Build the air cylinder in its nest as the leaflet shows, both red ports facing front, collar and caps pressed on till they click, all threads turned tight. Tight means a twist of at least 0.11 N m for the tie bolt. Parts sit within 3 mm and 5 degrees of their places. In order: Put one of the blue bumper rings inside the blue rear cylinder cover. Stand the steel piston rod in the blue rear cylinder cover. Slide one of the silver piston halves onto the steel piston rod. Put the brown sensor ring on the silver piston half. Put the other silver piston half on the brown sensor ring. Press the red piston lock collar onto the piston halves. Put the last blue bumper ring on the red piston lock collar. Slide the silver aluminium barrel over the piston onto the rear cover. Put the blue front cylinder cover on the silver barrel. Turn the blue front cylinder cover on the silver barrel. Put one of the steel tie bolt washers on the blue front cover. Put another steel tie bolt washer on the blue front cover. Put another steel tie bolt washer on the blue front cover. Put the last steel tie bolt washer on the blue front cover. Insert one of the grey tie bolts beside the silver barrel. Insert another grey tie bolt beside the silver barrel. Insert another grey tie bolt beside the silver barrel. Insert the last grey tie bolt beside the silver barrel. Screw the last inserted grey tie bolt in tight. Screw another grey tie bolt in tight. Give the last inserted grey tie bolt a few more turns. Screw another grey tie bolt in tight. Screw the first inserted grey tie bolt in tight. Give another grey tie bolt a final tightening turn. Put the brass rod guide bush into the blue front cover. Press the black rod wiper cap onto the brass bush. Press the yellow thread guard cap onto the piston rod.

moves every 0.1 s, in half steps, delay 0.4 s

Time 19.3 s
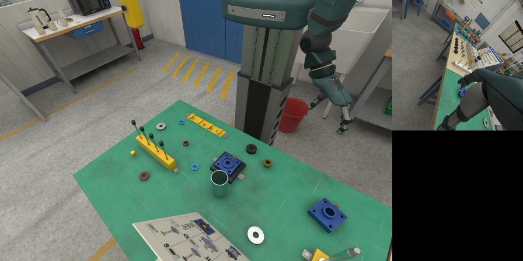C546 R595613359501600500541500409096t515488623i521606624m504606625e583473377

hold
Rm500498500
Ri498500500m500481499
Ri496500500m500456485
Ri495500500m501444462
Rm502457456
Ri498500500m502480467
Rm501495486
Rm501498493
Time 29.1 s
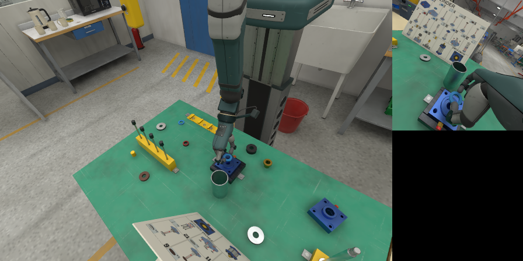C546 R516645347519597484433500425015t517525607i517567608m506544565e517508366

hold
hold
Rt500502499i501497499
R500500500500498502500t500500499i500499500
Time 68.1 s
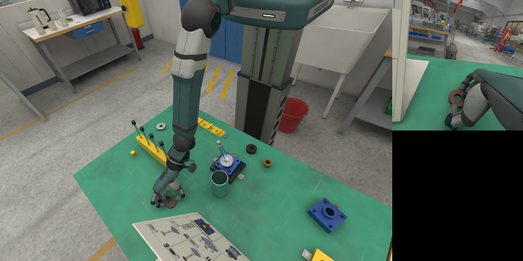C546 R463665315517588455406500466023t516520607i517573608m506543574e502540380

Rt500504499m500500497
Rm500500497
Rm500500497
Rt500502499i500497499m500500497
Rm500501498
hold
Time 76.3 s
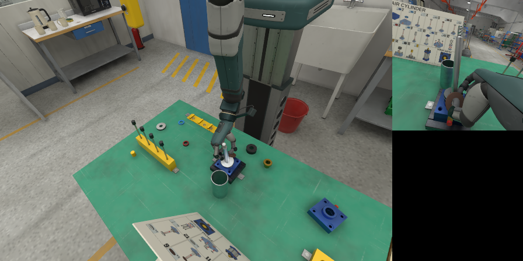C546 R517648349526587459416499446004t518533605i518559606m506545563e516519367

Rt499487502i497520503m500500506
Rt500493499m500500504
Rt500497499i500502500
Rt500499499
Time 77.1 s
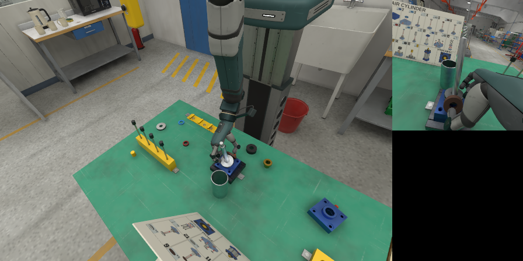C546 R517648349526587459416499446035t516514609i515583611m506544574e516519367

R480466520500508500500
R482460528500508500500
R486464526500508500500
R490474518
R494486508502502500500
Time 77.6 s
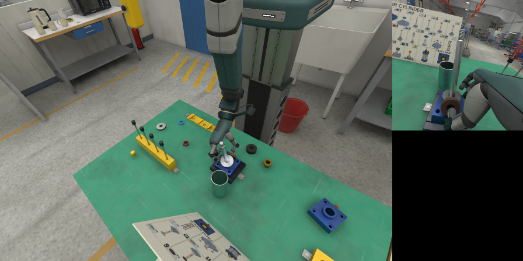C546 R515645350525587458415499447034t516513609i515581610m506544574e514517368

R498496502
hold
hold
R488484520498506500500
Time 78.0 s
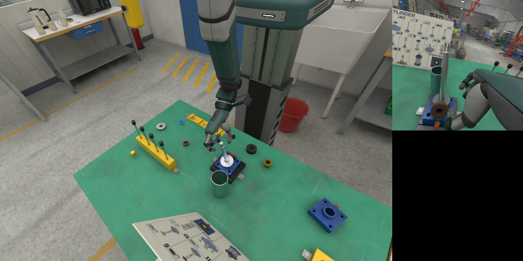C546 R512639355523587457413499451034t516513609i515581610m506544574e510510370

R478464534500512500500
R484440524508502502500
R496422502516488504500
R508416482520478506500
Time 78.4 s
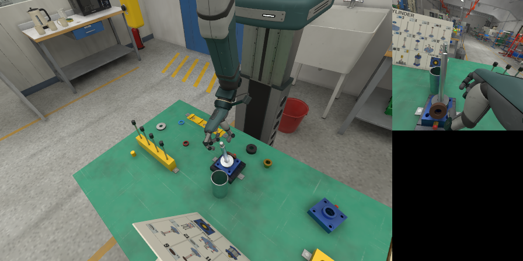C546 R512638355523588458412499452034t516513609i515581610m506544574e510509370

R518422470520472508500
R522428468520468508500
R520436468520468508500
R520450468518468508500
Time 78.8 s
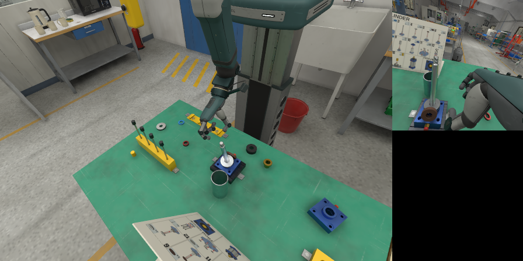C546 R508626359521590462412500452034t516513609i515581610m506544574e508495374

R520466468516468510500
R520480468516468510500
R520490468514466510500
R520498470514466512500
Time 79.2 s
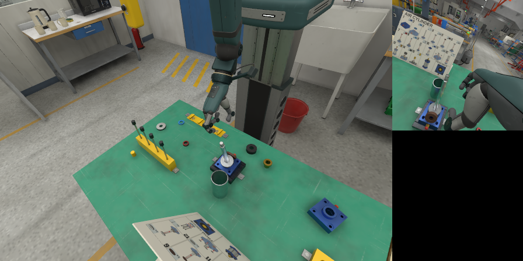C546 R512610354521596481425503434034t516513609i515581610m506544574e517472379

R520504472512466512500
R520510474510468512500
R520516476510466512500
R518518476510466514500
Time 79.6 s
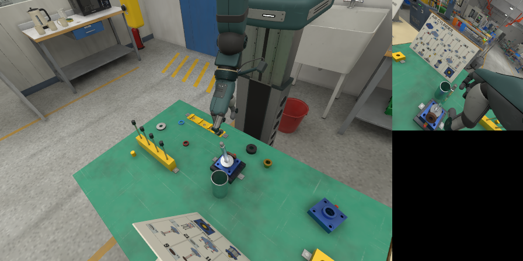C546 R516605349517599495440506420034t516513609i515581610m506544574e524464381

R518518476508466514500
R520518476506466514500
R520518476506466514500
R518518478504466514500
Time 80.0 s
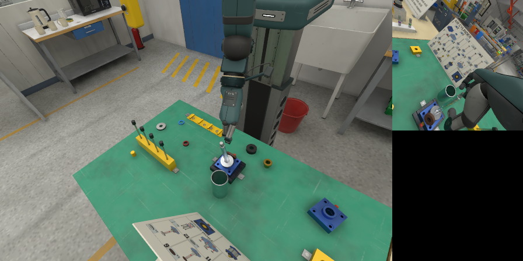C546 R520608343505600508464509407034t516513609i515581610m506544574e528465379

R518518480504466514500
R520516478502466514500
R520518478502466516500
R520518478500466516500
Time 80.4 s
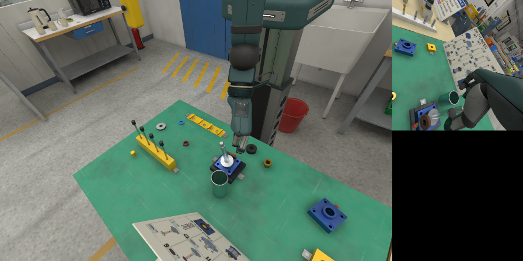C546 R523611338491599513488512401034t516513609i515581610m506544574e532469375

R520520480500466516500
R520520478500468516500
R520520478498468516500
R520520478498468518500
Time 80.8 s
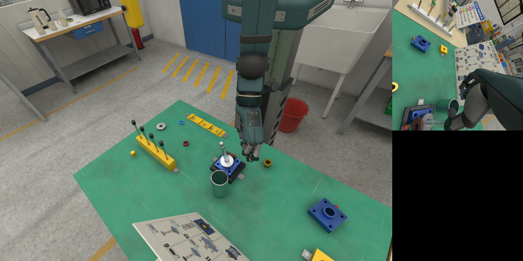C546 R527615334477597511512514402034t516513609i515581610m506544574e535473372

R522522478496466518500
R522522476494468518500
R522524478494468518500
R522524476494468518500
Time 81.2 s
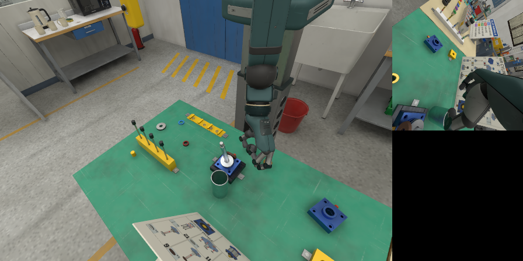C546 R530619329463593503534516408034t516513609i515581610m506544574e539478368

R522526476492470518500
R524526474490470518500
R522526474488472518500
R518520480490478516500
